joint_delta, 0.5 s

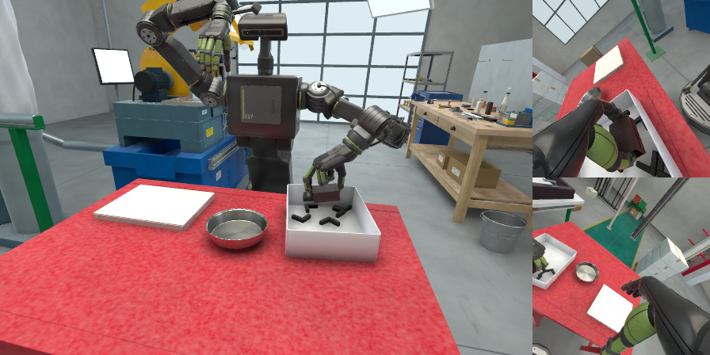R joints 142 29 -86 108 -74 96 -100, 356 -57 390, 0 0 -100, 100 0 0, 96, tips 15 -12 123, 21 106 124, 4 106 125, -13 107 122, -28 104 102. L joints 54 58 -42 93 102 -84 -52, 465 278 78, 0 0 -100, -19 98 0, 57, tips 15 -12 124, 24 -84 125, 6 -84 125, -10 -43 56, -22 -41 51. Torso joints 459. Camera 1216 278 399, -91 -20 -36, -22 97 1

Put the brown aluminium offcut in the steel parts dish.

R500500500500500500500500 L605352460226472375274485t500486499i499509499m500509499r500500500l500500500
